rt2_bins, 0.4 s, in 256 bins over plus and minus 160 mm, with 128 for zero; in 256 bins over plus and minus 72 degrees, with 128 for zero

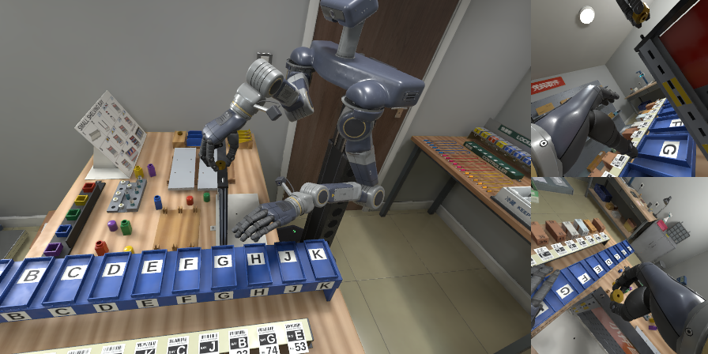R 526 266 1220, 2 -1 -100, 99 16 1, 19, tips 15 28 124, 24 62 126, 6 63 125, -9 40 58, -20 38 56. L 481 393 1071, 74 22 -63, -57 -26 -77, 96, tips 15 12 123, 21 -106 124, 4 -106 125, -13 -107 122, -28 -104 102. Base. Camera 638 808 1610, -33 -72 -61, -94 34 10

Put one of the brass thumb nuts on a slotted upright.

0 125 141 119 128 128 128 242 128 128 128 128 128 128 128 128 128 128 128 128 128 128 128 128 128 128 128 128 128 0 128 128 128 128 128 128 128 128 128 128 128 128 128 128 128 128 128 128
